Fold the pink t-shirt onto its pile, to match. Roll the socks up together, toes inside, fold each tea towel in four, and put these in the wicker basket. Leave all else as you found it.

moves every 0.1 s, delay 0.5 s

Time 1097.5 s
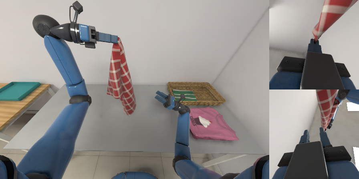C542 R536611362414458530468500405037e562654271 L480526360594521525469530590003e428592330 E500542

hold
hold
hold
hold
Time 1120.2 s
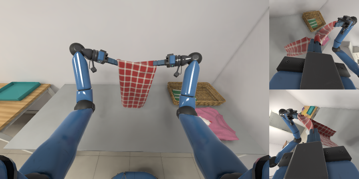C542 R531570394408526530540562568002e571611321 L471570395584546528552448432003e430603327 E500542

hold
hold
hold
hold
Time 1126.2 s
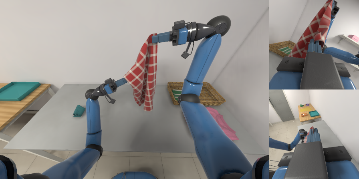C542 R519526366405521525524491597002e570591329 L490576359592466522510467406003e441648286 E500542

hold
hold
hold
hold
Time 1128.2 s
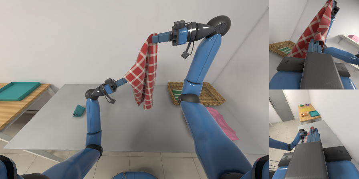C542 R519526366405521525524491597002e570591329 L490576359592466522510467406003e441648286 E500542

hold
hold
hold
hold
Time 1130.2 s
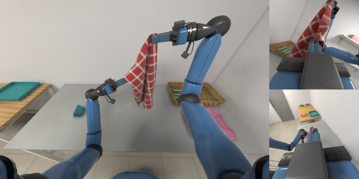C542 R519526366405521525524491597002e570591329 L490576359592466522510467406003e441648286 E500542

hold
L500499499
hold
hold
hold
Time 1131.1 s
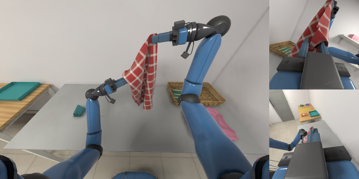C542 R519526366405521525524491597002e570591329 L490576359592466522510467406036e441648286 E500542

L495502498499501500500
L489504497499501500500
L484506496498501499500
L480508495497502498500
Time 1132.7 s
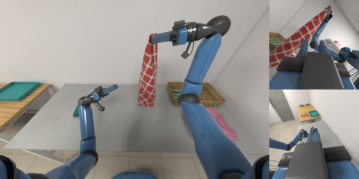C542 R519526366405521525524491597002e570591329 L469590355588455515483441421036e436652277 E500542

L499508501495504497500
L500504500497502499500
hold
hold
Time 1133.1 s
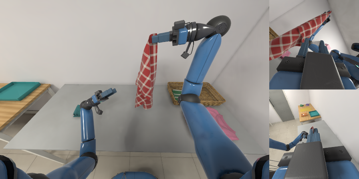C542 R519526366405521525524491597002e570591329 L466596356585449514470432433036e436653275 E500542

hold
hold
hold
hold
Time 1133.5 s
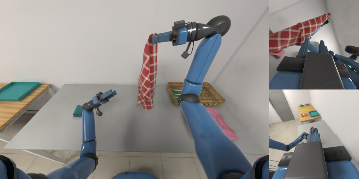C542 R519526366405521525524491597002e570591329 L466599356584447513464429439036e436653274 E500542

hold
hold
hold
hold
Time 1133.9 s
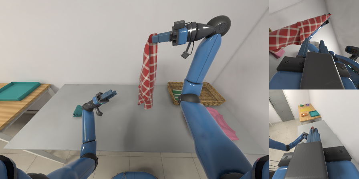C542 R519526366405521525524491597002e570591329 L466599356584447513464429439036e436653274 E500542

hold
hold
hold
hold
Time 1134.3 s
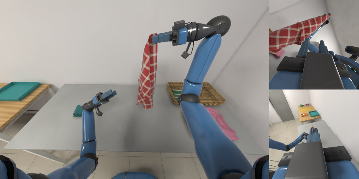C542 R519526366405521525524491597002e570591329 L466599356584447513464429439036e436653274 E500542

hold
hold
hold
hold
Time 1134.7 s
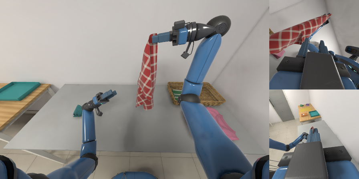C542 R519526366405521525524491597002e570591329 L466599356584447513465429439036e436653274 E500542

hold
hold
hold
hold
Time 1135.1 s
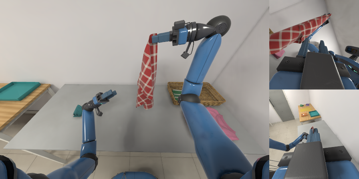C542 R519526366405521525524491597002e570591329 L466599356584447513465429439036e436653274 E500542

hold
hold
hold
hold
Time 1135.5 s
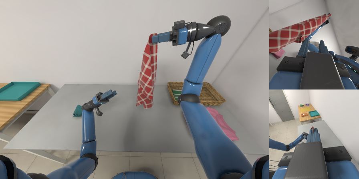C542 R519526366405521525524491597002e570591329 L466599356584447513465429439036e436653274 E500542

hold
hold
hold
hold
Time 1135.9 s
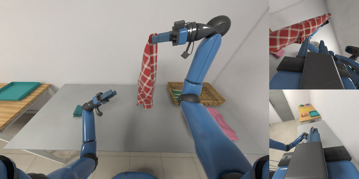C542 R519526366405521525524491597002e570591329 L466599356584447513465429439036e436653274 E500542

hold
hold
hold
hold
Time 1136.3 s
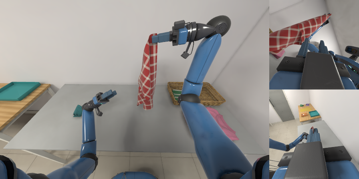C542 R519526366405521525524491597002e570591329 L466599356584447513465429439036e436653274 E500542

hold
hold
hold
hold
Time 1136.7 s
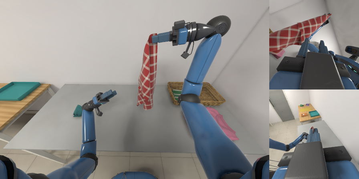C542 R519526366405521525524491597002e570591329 L466599356584447513464429439036e436653274 E500542

hold
hold
hold
hold
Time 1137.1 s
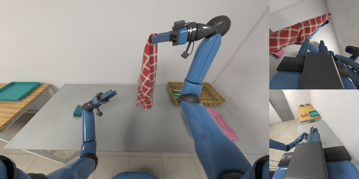C542 R519526366405521525524491597002e570591329 L466599356584447513465429439036e436653274 E500542

hold
hold
hold
hold
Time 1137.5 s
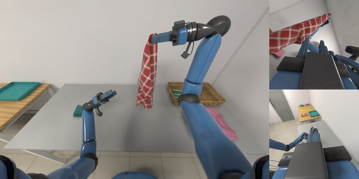C542 R519526366405521525524491597002e570591329 L466599356584447513465429439036e436653274 E500542

hold
hold
hold
hold
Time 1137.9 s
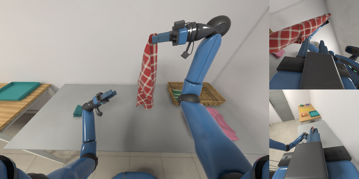C542 R519526366405521525524491597002e570591329 L466599356584447513465429439036e436653274 E500542

hold
hold
hold
hold
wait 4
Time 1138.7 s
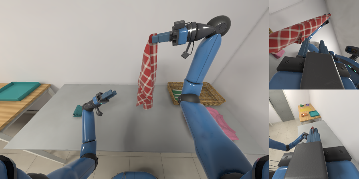C542 R519526366405521525524491597002e570591329 L466599356584447513465429439036e436653274 E500542

hold
hold
hold
hold
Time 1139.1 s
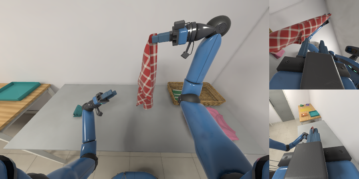C542 R519526366405521525524491597002e570591329 L466599356584447513465429439036e436653274 E500542

hold
hold
hold
hold
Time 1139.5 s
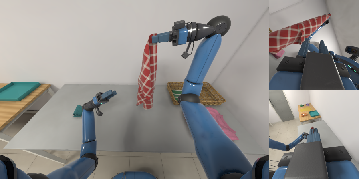C542 R519526366405521525524491597002e570591329 L466599356584447513465429439036e436653274 E500542

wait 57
L502500500500501498496
L505500501499503496500
L510500502499505494500
L513501502499506493500
L516502503498507491500
L518502504497508489500
L520503504496509488500
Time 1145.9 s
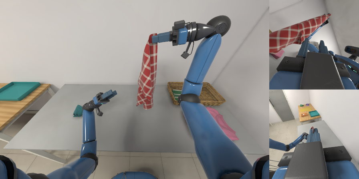C542 R519526366405521525524491597002e570591330 L468599356582444511460430441032e437653275 E500542

L520504505496509488500
L520506505495508488500
L520507505494507488500
L521508506494506489500
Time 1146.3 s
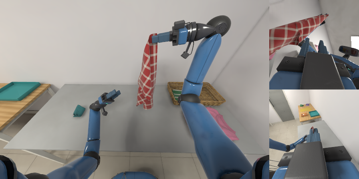C542 R519526366405521525524491597002e570591329 L474600358575434505446434448032e440653277 E500542

L521509506493506489500
L521510506493506490500
L520511505493505491500
L517510504493504492500
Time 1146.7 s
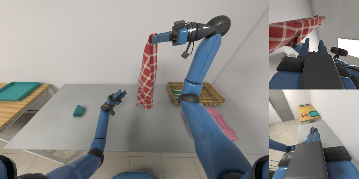C542 R519526366405521525524491597002e570591329 L483603360562421502428443460032e445652279 E500542

L514509504494503494500
R500499499 L510506503496502496500
L506504501497501497500
L503502500
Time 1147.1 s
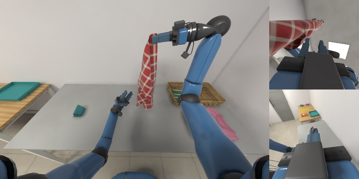C542 R519526366405521525524491597002e570591329 L493608363548412507416452474032e450651281 E500542

L501501500
hold
hold
L501499499500500500497
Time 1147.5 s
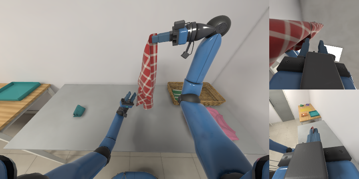C542 R519526366405521525524491597002e570591329 L497610364543410510413456479032e453650281 E500542

L502499497500499500500
L504499495500497500500
L505498493500496500500
L506498492500495500500
L507497492500494500500
L508496492500493500500
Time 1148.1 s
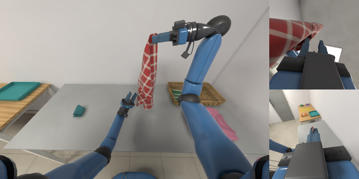C542 R519526366405521525524491597002e570591329 L497611364543410511413456478032e453651280 E500542

L508495492500492500500
L508494494500492500500
L509493496500492500500
L509492498501493500500
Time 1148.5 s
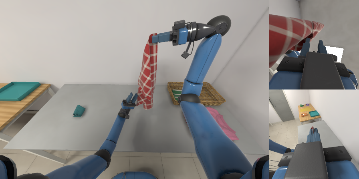C542 R519526366405521525524491597002e570591329 L500610361542410514414456473029e454652276 E500542

L509492499500495500500
L508491500500496500500
L506490500500496500500
L505488500500497500500
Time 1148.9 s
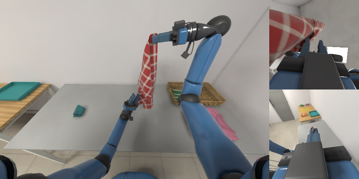C542 R519526366405521525524491597002e570591329 L503608358540410519418456463029e454654272 E500542

L504488500500498500500
L502488500
L501488501
L501487501
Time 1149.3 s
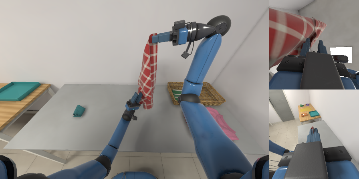C542 R519526366405521525524491597002e570591329 L507604358538410522421456456029e455654271 E500542

L500487501
L500487500
L500487500
L499489500
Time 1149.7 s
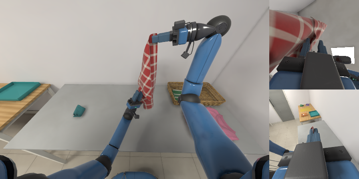C542 R519526366405521525524491597002e570591329 L508598358537410523423456454029e456654271 E500542

L499491500
L499493500
L500495500
hold
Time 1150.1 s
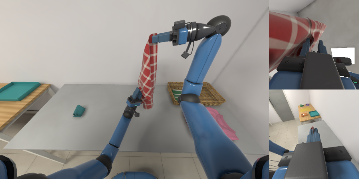C542 R519526366405521525524491597002e570591329 L509593359538410522423456454029e456654272 E500542

hold
hold
hold
hold
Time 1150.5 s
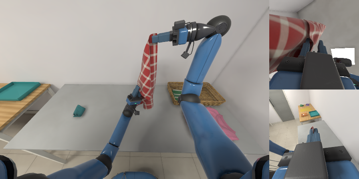C542 R519526366405521525524491597002e570591329 L508590359538410523423456454029e456653272 E500542

L499499500
L498499501501501500500
L496499502501503500500
L495499503501505501500
L495498503502506501500
L495497504503506500500
L494497505503507500500
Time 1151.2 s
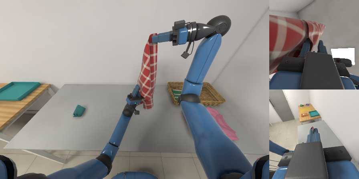C542 R519526366405521525524491597002e570591330 L508589359538410522422457455029e456653273 E500542

L495498505502507501500
L495497505503507501500
L495497505504508500500
L496497506504508500500
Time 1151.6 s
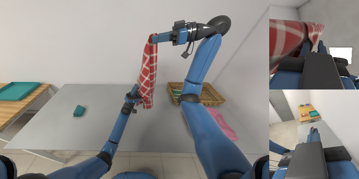C542 R519526366405521525524491597002e570591329 L506588361540410516419457460029e456652277 E500542

L497498506504508500500
L497498506504508500500
L497497506504508500500
L497497506504508500500
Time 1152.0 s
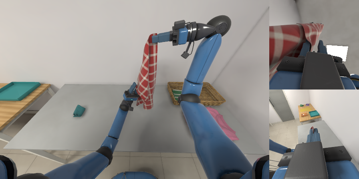C542 R519526366405521525524491597002e570591329 L504587363542409507415458468029e456649283 E500542

L497497506504508501500
L498498506504508501500
L499498506504508501500
L499498505503507501500
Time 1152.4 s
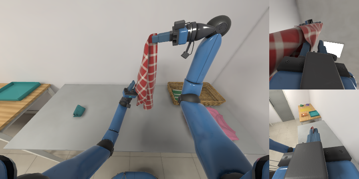C542 R519526366405521525524491597002e570591329 L502587366542409496412460476029e457645291 E500542

L499498504503506501500
L499498503502504500500
L499498502501503500500
hold
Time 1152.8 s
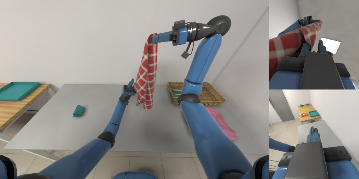C542 R519526366405521525524491597002e570591329 L501586369542410485410460484029e458638299 E500542

hold
hold
hold
hold
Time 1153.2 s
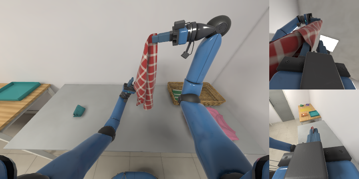C542 R519526366405521525524491597002e570591329 L501585370541411480409460490029e458634304 E500542

L502500500500500500513
L503500500500500499500
L505500500499500498500
L508500500
L510501500498501498500
L511500500498501497500
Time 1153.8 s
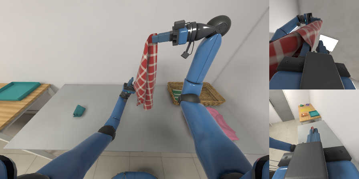C542 R519526366405521525524491597002e570591329 L501586370541411480409460490029e459634304 E500542

L511501500
L512500500
L511500501499500500500
L508500501
